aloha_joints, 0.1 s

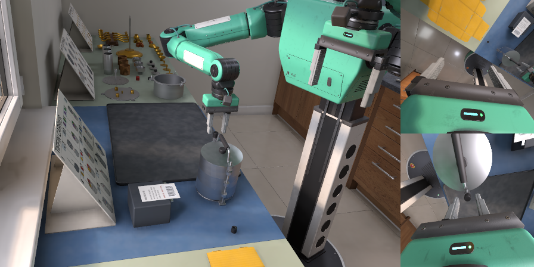R joints 66 38 -84 124 -111 93 14, 427 -115 967, -1 -1 -100, 94 -34 0, 40. L joints 111 59 -87 104 -73 107 -132, 532 332 1286, 0 -1 -100, 0 -100 1, 110. Torso joints 737. Base. Camera 1168 691 1504, -57 -68 -46, -80 60 10
[1.944, 1.026, -1.521, 1.819, -1.281, 1.870, -2.299, 1.00, 1.154, 0.665, -1.472, 2.166, -1.931, 1.625, 0.247, 0.36, 0.737, 0.000, 0.000, 0.000]

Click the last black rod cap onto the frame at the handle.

[1.945, 1.026, -1.521, 1.820, -1.281, 1.870, -2.298, 1.00, 1.212, 0.682, -1.417, 2.203, -1.839, 1.678, 0.257, 0.36, 0.737, 0.000, 0.000, 0.000]
